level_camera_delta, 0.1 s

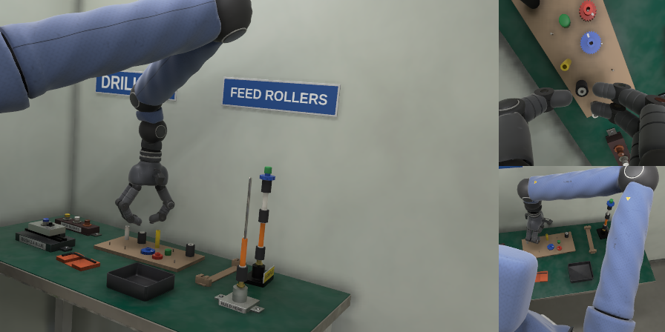R -265 367 1332, -3 100 0, -85 -3 -52, 26, tips 0 -25 159, 15 24 160, -15 24 160. Camera 441, 1 13 99, 100 -9 0

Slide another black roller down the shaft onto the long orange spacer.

R493517514500501497501t500499500i500500500m500501500
